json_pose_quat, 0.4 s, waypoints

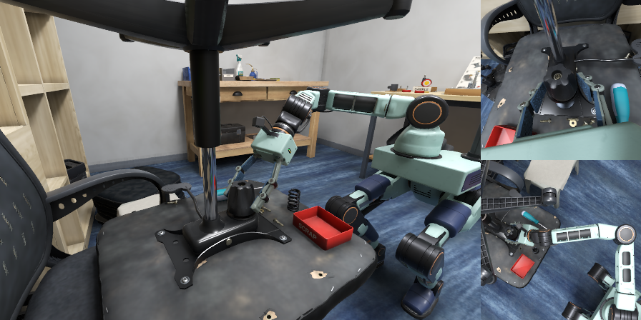R 703 -39 620, 70 22 -68, 31 -95 2, 77. Base. Camera 942 390 886, -45 -83 -33, -88 47 0
{"arm": {"position": [0.703, -0.039, 0.620], "rotation": [0.057, -0.903, -0.148, -0.399], "gripper": 0.077}, "base": [0.000, 0.000, 0.000]}

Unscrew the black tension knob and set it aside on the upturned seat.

{"arm": {"position": [0.703, -0.037, 0.619], "rotation": [-0.025, -0.889, 0.032, -0.457]}}
